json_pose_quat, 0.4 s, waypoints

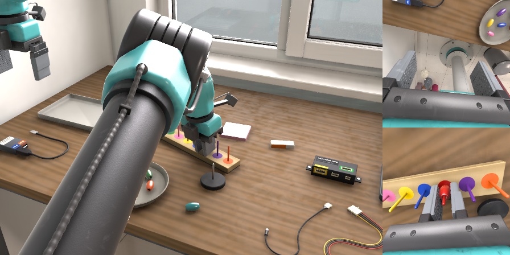R 831 -58 35, 19 -7 -98, -35 -94 0, 18. L 618 279 277, 0 0 -100, 0 -100 0, 94. Camera 28 -360 584, 80 34 -50, 39 -92 -1
{"right": {"position": [0.831, -0.058, 0.035], "rotation": [0.019, 0.979, -0.178, 0.100], "gripper": 0.018}, "left": {"position": [0.618, 0.279, 0.277], "rotation": [0.001, 1.000, 0.000, 0.000], "gripper": 0.094}}

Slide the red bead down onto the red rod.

{"right": {"position": [0.831, -0.058, 0.034], "rotation": [0.018, 0.980, -0.178, 0.087], "gripper": 0.016}}
